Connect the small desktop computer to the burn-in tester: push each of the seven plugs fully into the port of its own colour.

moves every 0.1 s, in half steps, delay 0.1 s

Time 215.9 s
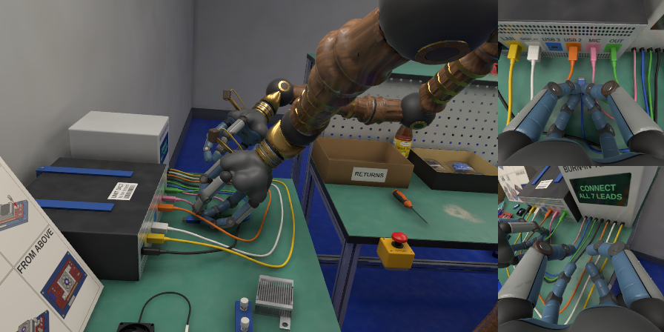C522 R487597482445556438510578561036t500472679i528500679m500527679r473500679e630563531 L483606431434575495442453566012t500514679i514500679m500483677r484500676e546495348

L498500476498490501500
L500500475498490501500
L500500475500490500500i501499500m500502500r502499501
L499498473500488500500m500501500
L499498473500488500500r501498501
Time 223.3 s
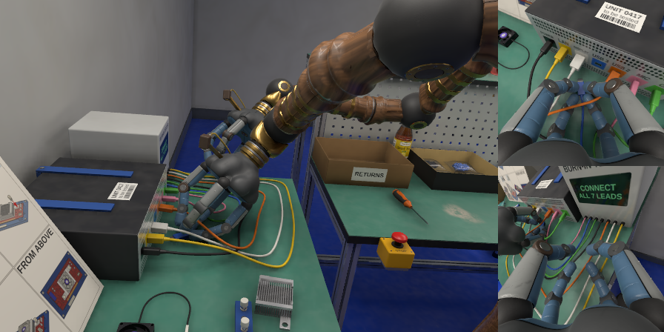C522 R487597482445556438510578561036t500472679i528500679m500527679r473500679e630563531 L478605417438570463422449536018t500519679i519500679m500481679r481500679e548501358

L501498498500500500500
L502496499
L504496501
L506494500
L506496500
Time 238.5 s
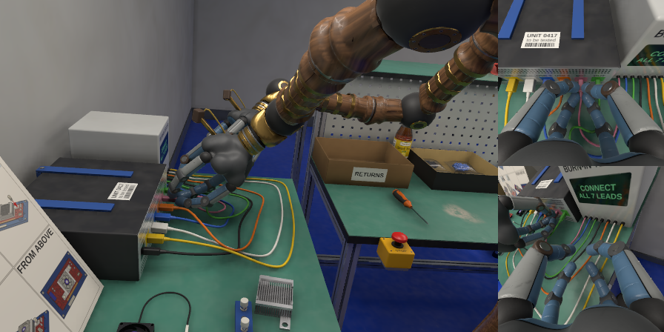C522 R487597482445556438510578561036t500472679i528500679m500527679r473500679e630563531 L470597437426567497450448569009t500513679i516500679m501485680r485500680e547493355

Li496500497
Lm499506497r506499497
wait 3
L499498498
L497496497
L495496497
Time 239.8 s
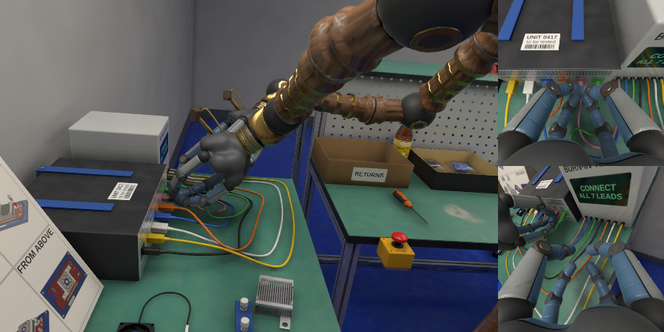C522 R488597482445556438510578561036t500472679i528500679m500527679r473500679e630563531 L469597437426568497449448569006t500511678i513500677m500486679r486500679e547493355

L488496493
L486496493
L484496494
hold
L484498494
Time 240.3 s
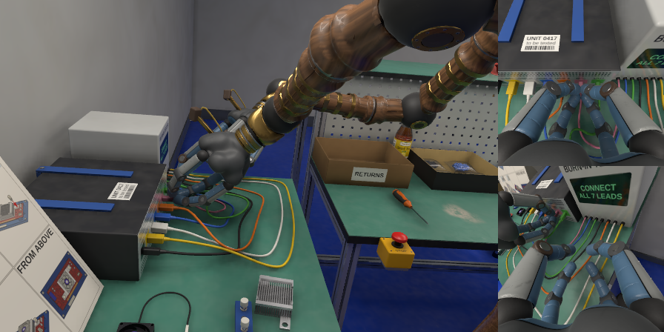C522 R488597482445556438510578561036t500472679i528500679m500527679r473500679e630563531 L469596437427568497449448569007t500511678i513499677m499485679r485499679e547492354

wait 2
L490500494
L495500495
L497502497
L499500498
L501500498t500501500i500501500m500503498r503500498
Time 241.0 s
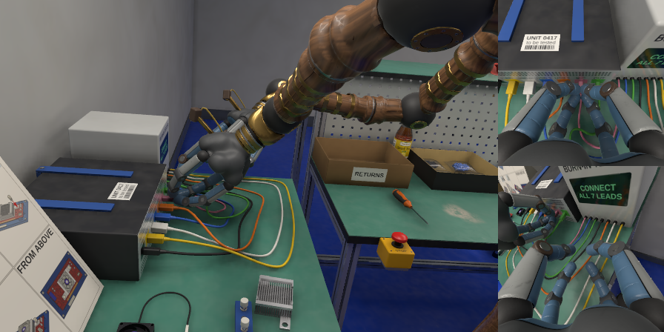C522 R487597482445556438510578561036t500472679i528500679m500527679r473500679e630563531 L469597437426568497449448569006t500511678i513499677m500486679r486500679e547493354

L501498498t500505501i503501501m500498499r498500499
L504490499t500507501i506501502m499495500r495500500
L508482498t500506501m499495501
L514478498r496500501
L515478496e499482496
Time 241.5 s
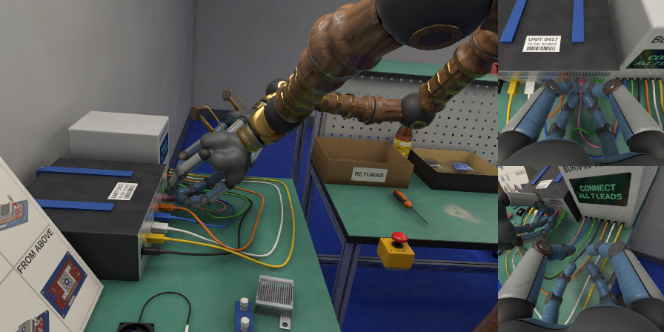C522 R487597482445556438510578561036t500472679i528500679m500527679r473500679e630563531 L470595437426567497450448569016t500518679i518500679m500482678r482500679e546491353

L513482478r499500500e496480486
L508488459
L502502452
L499516457
L498520476
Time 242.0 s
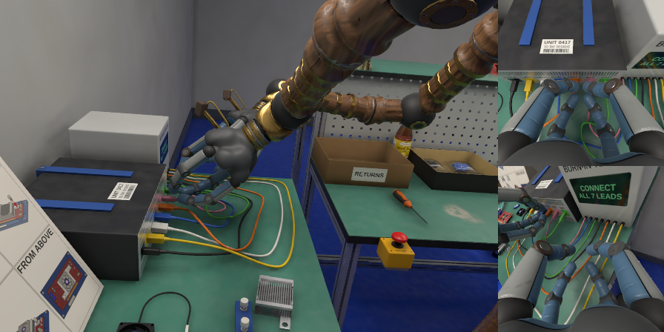C522 R487597482445556438510578561036t500472679i528500679m500527679r473500679e630563531 L472593429426567497450447569018t500518679i519500679m500481679r481500679e545487346

L495518491t500497500i497500500m500503500r502500500
L498512499t500495500i495500500m500505500r505500500
L498504501i495500500m500505500
L499500498t500496500i495500500m500505500r505500500
Lt500498499i496500498m500505498r504500498
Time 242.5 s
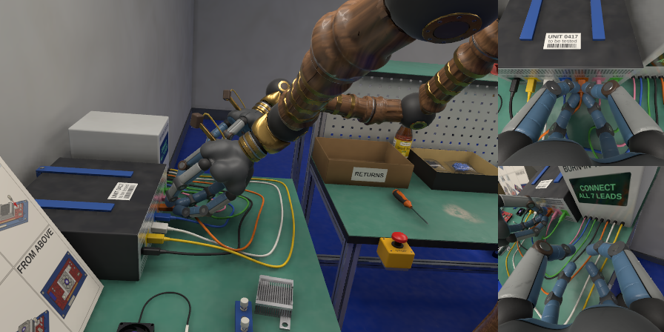C522 R487597482445556438510578561036t500472679i528500679m500527679r473500679e630563531 L470597427426567497450448569011t500514679i515500679m500484680r484500679e545490346

Lt500497498i494500497m500507496r506499497
Lt500499500i499500500m500503499r503499499
Lr503499500
Lr504499500
Lm499504498r504499499
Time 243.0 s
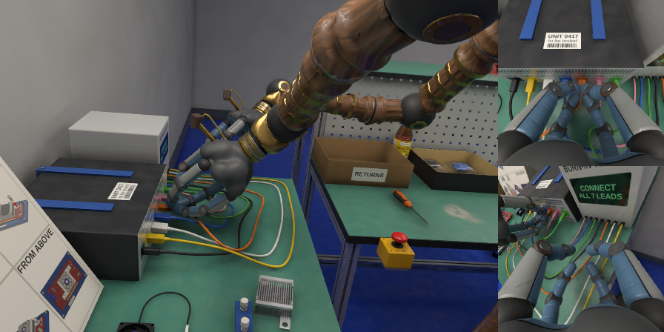C522 R487597482445556438510578561036t500472679i528500679m500527679r473500679e630563531 L471597427426567497450448569008t500513679i513500680m501486680r485501680e545490346

Lm498504498r505499498
L500498500i499500499m498505498
L498498501m498505498
L496498501m498505497r505498497
L494498500m498506497
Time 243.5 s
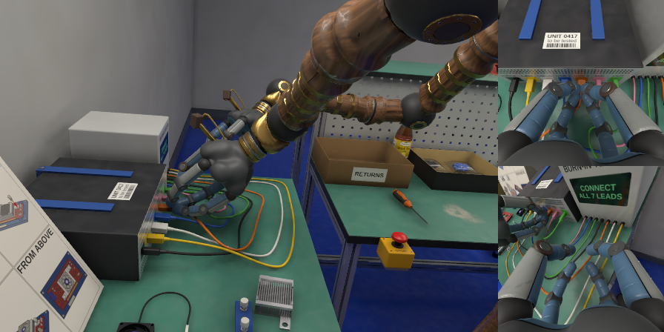C522 R488597482445556438510578561036t500472679i528500679m500527679r473500679e630563531 L470597427426567497450448569007t500512679i513500679m501486680r486500680e545490346

L493496498r506498497
L493496496m498506497
L491496496m498507496r507499497
L488496495r508499497
L488496495m498508496r508500496
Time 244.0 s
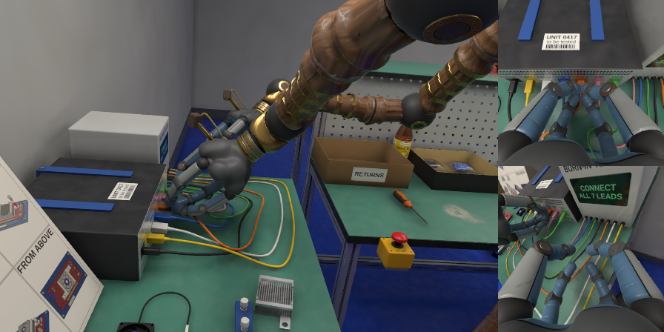C522 R488597482445556438510578561036t500472679i528500679m500527679r473500679e630563531 L470597427426568497449448569008t500512679i513500679m500485680r485499680e545490346

L486496493r509500496
L484496494m498510495
L484496494r510500495
Lm499511495r511501495
Lm499512494r511501494
L483496492r512501494
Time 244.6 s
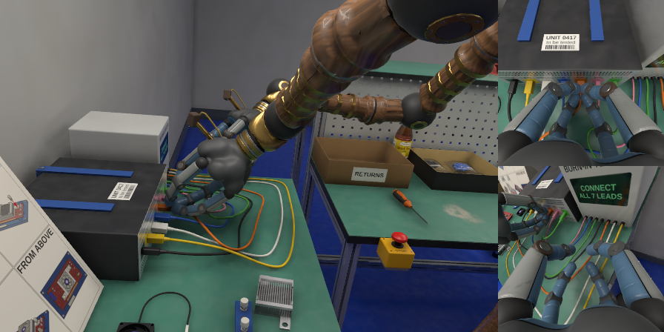C522 R488597482445556438510578561036t500472679i528500679m500527679r473500679e630563531 L470597427427568497449448569008t500512679i513500679m499485680r485499680e545490346

Lm499513493r512502493
Lm499514493r513502493
L488498495
L495498497m499515493r514502493
L498500499m499515492r514501492
L499498498t500503500i502500500m499511493r511501493
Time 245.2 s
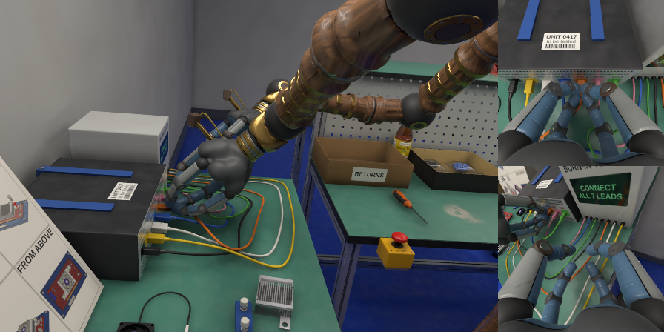C522 R487597482445556438510578561036t500472679i528500679m500527679r473500679e630563531 L470597427427568497449448569006t500512679i513500679m501487680r486501680e545490346

L499496498t500506500i506500500m498506493r506500493
L499494498m498504493r505499493
L504488499t500504500m497502494r504498494
L508480500m497501497r502498497
L513476501m497500498r500497498
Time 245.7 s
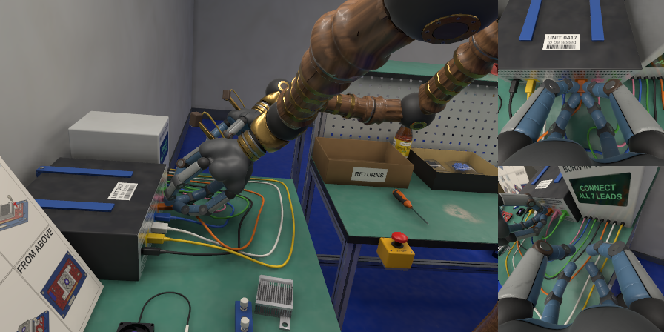C522 R487597482445556438510578561036t500472679i528500679m500527679r473500679e630563531 L471595427426567497450448569011t500519679i519500679m500489673r489501674e545489345

L513478494m499495504r494498504
L511488478m500494505r494499505e498488486
L506496459m501495505r494500505e498486476
L505498449m501497502r497500502
L504498447
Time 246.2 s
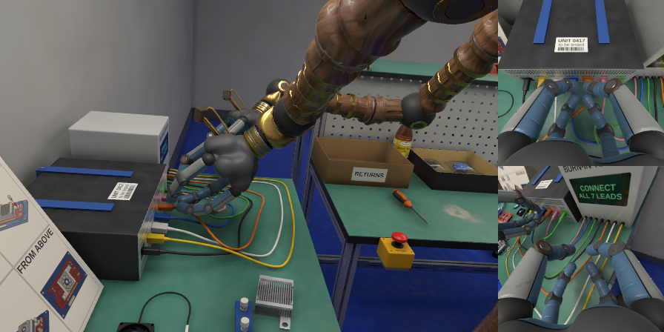C522 R487597482445556438510578561036t500472679i528500679m500527679r473500679e630563531 L473592420426567497450447569018t500519679i519500679m500482679r482500679e544485339

L504502447
L503504449
L500512461
L495516472
L496516486
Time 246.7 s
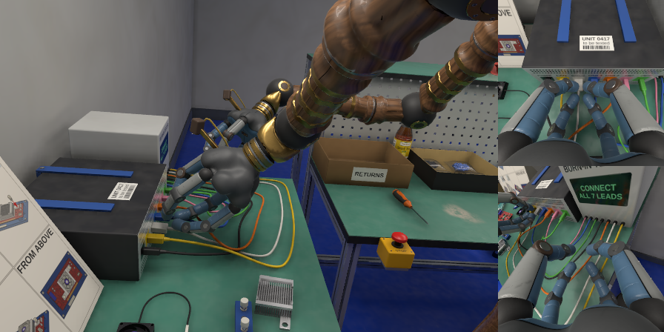C522 R488597482445556438510578561036t500472679i528500679m500527679r473500679e631563531 L472595409426567497450448569018t500519679i519500679m500481679r481500679e545485330

L497514495t500497500i497500500m500502500r502500500
L495510497t500495500i494500500m500505500r505500500
L498506499t500495500
L499502498t500499500i498500499m500501500r501500500
Lt500496498i494500497m500505497r505500497
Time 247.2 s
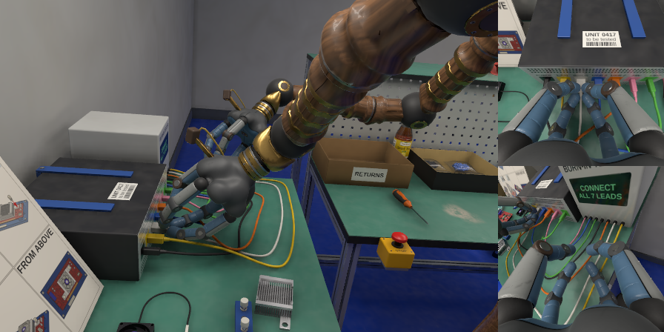C522 R488597482445556438510578561036t500472679i528500679m500527679r473500679e631563531 L471598408426567497450448569010t500514679i514500679m500485679r485500679e545487330

Lm500505497r505500497
hold
hold
L501496498
L499494498
L498494499
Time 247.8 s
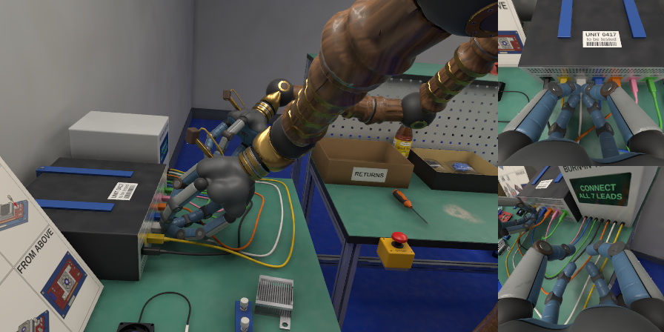C522 R487597482445556438510578561036t500472679i528500679m500527679r473500679e630563531 L471598408426567497450448569007t500512678i512500678m501486678r485501678e545487330

L496494499
L495494497
L493494496
L491496496
L489496497m500505498r505500498
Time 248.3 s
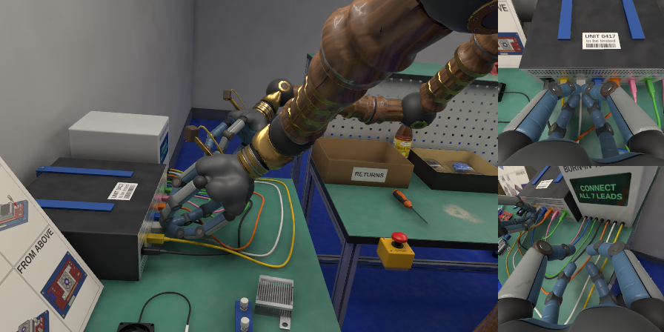C522 R488597482445556438510578561036t500472679i528500679m500527679r473500679e630563531 L471597408426567497450448569008t500512678i511499678m500485678r485500678e545487330

L488496495
L486496495
L484496494e500500506
L482496494e500496508
Le500504506
